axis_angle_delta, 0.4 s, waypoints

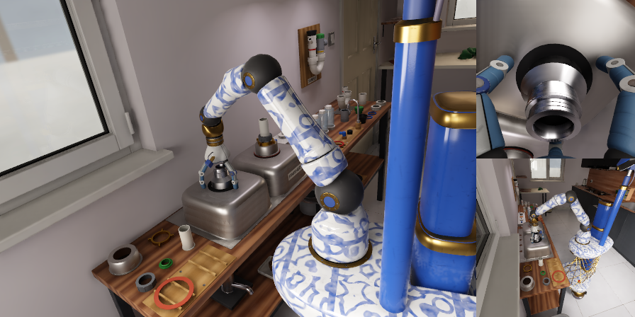R 492 -218 137, 1 1 -100, 93 -38 1, 122, tips 0 -70 147, 59 34 147, -59 34 147. Base. Camera -7 677 688, 39 -82 -42, -92 -36 -14

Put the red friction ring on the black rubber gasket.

position: 0.0 0.1 1.1; rotation: -0.27 0.24 0.93 0.6; gripper: 12.8; thumb: 0.0 -0.3 0.0; index: 0.4 0.3 0.0; middle: -0.3 0.3 0.0
base: 0.0 0.0 0.0
